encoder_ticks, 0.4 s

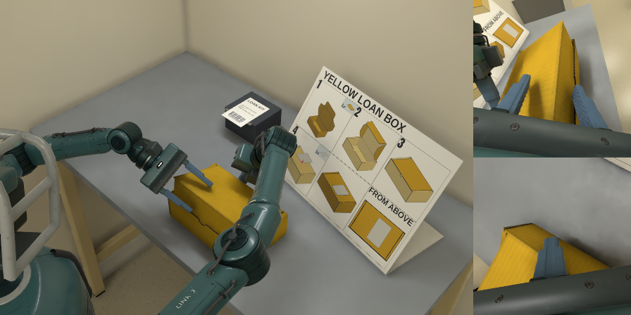R joints 101 2 -105 35 -46 74 -3, 621 31 67, 1 50 -86, 53 -73 -42, 0. L joints 68 47 -58 111 100 -49 -55, 478 35 114, 24 -86 -45, -86 2 -51, 62. Torso joints 252. Base. Camera -74 -626 1006, 53 52 -67, 70 -71 0
3194,2066,849,2451,1528,2892,2010,0,2816,2585,1390,3313,3186,1495,1422,62,252,0,0,2048

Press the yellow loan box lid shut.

3193,2065,849,2450,1529,2893,2009,0,2880,2559,1356,3273,3234,1397,1543,62,252,0,0,2048
